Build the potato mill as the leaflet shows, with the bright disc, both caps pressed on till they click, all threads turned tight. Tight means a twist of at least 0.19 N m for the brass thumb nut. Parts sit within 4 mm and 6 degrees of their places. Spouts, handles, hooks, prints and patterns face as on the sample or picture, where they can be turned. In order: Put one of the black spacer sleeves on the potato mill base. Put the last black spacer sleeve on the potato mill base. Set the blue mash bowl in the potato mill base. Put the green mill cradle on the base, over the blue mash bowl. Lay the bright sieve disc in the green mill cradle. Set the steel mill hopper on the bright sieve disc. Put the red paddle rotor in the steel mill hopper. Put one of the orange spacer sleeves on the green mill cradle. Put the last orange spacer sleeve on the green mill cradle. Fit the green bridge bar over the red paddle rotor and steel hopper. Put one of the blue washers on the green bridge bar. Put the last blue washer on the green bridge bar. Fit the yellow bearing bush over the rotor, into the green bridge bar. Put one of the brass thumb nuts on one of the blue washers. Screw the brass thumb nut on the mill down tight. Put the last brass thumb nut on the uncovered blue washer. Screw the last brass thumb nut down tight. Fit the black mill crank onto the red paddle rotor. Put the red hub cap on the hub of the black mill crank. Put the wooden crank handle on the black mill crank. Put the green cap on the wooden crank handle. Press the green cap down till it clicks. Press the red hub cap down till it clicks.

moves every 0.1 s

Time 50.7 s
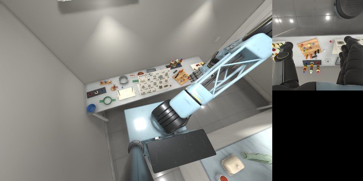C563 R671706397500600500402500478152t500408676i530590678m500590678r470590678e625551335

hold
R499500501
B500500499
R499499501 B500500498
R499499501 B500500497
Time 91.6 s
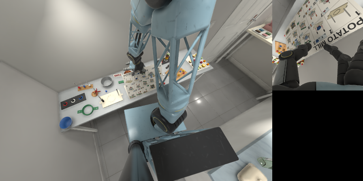C563 R502669389508596527407498536037t500469676i530625657m500529678r470625657e515505311

R555493528498500500500e518500513
R556493529497500500500e517502514
R557493530497500501500e515503516
R558493531497500501500e512505518
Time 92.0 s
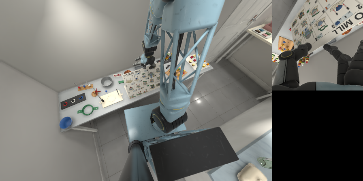C563 R528666402507597522407498537037t500469676i530625657m500529678r470625657e522505317

R557493530497500500500e509506520
R555494528498499500500e509507521
R554494528498499500500
R555494528498500500500
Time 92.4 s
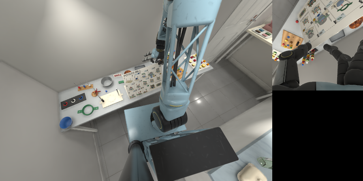C563 R550663413506598519407499536037t500469676i530625657m500529678r470625657e528508326

R558493530497500501500
R561493532497500501500
R564492533497500501500e524515530
R566493534497500501500
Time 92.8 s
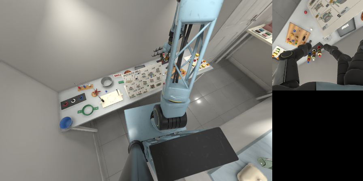C563 R575660426504599514407499536037t500469676i530625657m500529678r470625657e538512336

R566495535497500501500
R566503534497501500500
R563513533497500500500
R555530529497500500500
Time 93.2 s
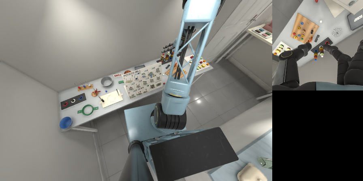C563 R598661438503600509407499536037t500469676i530625657m500529678r470625657e550523351

R547544524498500501500e529541543
R533559517498500501500
R520567511498500501500
R508573505498500500500
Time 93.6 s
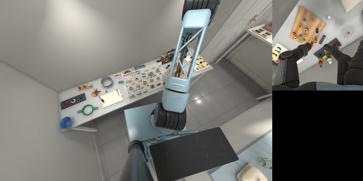C563 R613686445501600504407499536037t500469676i530625657m500529678r470625657e561540368

R503573502498500500500
R498569500498500500500e509543529
R498560500498500500500e507539524
R498545499499500500500e505530517
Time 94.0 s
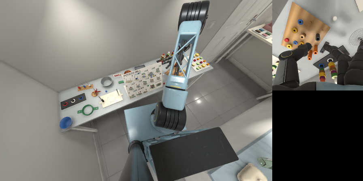C563 R614713446500600500407500536037t500469676i530625657m500529678r470625657e567558380

R499530499
R499514500500500500500
hold
R499500500
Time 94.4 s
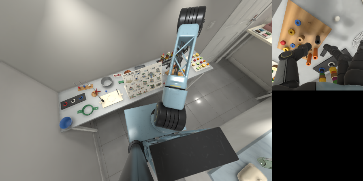C563 R613718446500600500407500536037t500469676i530625657m500529678r470625657e568563383

hold
hold
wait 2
R499499500
hold
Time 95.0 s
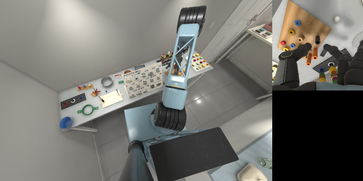C563 R613718446500600500407500536037t500469676i530625657m500529678r470625657e568563383

hold
R500500500
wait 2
R500506500
R500516500
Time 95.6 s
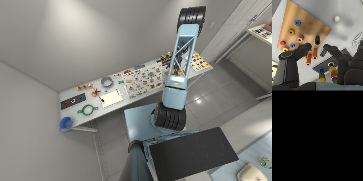C563 R613719446500600500407500536037t500469676i530625657m500529678r470625657e568564383

R500524500
R500526501
R500519500
hold
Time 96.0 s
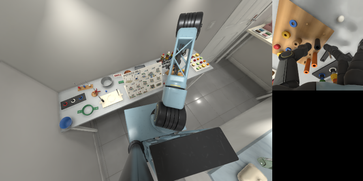C563 R613728446500600500407500536037t500469676i530625657m500529678r470625657e570570386

hold
hold
hold
Rt500502500m500498500
Rt500505500m500495500
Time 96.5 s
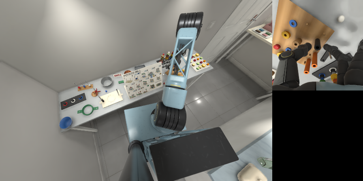C563 R613728446500600500407500536037t500469676i530625657m500529678r470625657e570570386

Rt500509500m500491500
Rt500511500m500489500
Rt500501500m500499500
Rt500504499i500497502m500494498r500497502
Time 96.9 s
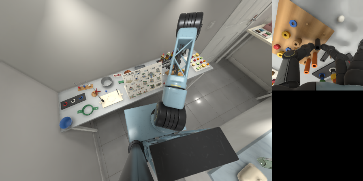C563 R613728446500600500407500536021t500477676i530625657m500521678r470625657e570570386

Rt500507498i500494505m500489496r500494505
Rt500511497i500493506m500484495r500493506
Ri500492506m500487496r500492506
Ri500492506r500492506
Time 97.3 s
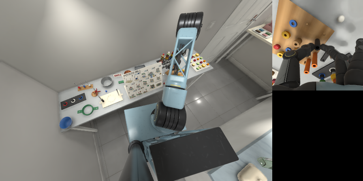C563 R613728446500600500407500536015t500479675i530616664m500518677r470616664e570570386

R500498500i500492506r500492506
R500490500i500492505m500487495r500492505
R500479500i500492505r500492505
R500464500500501500500i500492505r500492505
